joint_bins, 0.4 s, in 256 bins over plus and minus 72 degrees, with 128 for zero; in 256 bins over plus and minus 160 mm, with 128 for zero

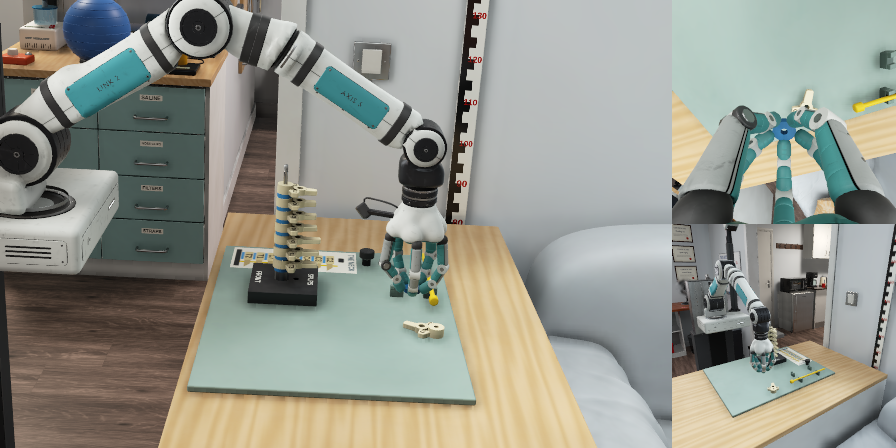R joints 0 47 75 0 58 -15, 713 0 122, 1 0 -100, 97 25 1, 26, tips 0 -20 147, 18 -6 147, 13 18 146, -12 17 147, -20 -6 147. Torso joints 691. Base. Camera 529 -1547 802, 3 94 -35, 100 -1 6

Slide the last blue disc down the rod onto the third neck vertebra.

118 102 155 127 127 147 17 128 128 128 128 128 128 128 128 128 128 128 128 128 128 128 128 128 128 128
